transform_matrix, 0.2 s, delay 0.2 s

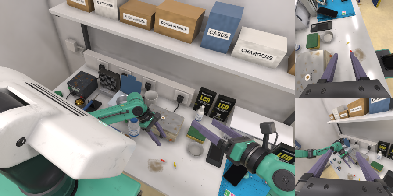R 397 -200 437, 50 81 -32, 70 -59 -41, 80. L 468 -58 118, -2 -62 -79, -100 7 -2, 40. Camera 21 -170 905, 61 27 -75, 45 -89 5
right matrix: 0.519 0.697 0.495 0.397 0.022 -0.590 0.807 -0.200 0.855 -0.408 -0.322 0.437; gripper: 0.080
left matrix: -0.066 -0.998 -0.024 0.468 -0.784 0.067 -0.617 -0.058 0.617 -0.022 -0.787 0.118; gripper: 0.040

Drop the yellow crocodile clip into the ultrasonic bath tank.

right matrix: 0.518 0.698 0.495 0.397 0.023 -0.590 0.807 -0.201 0.855 -0.407 -0.321 0.437
left matrix: -0.191 -0.973 -0.131 0.446 -0.791 0.232 -0.566 -0.120 0.581 -0.005 -0.814 0.082
